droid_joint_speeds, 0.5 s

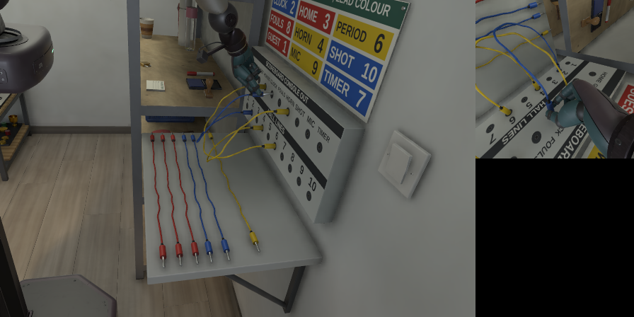R joints -1 51 13 87 -15 7 -90, 693 97 275, 65 -41 -64, 7 87 -49, 2, tips 19 34 125, 16 58 126, 7 45 63, -11 43 55, -22 42 50. Torso joints 941. Base. Camera 350 -807 607, 28 81 -51, 96 -25 13

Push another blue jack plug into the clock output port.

[0.02, 0.05, 0.03, -0.11, -0.01, 0.06, -0.02, 1.00, -0.004, 0.022, -0.012, 0.005, -0.026, -0.017, 0.000, 0.000, 0.000, 0.000, 0.000, 0.000, 0.000, 0.000, 0.000, 0.000, 0.000, 0.000, 0.000]
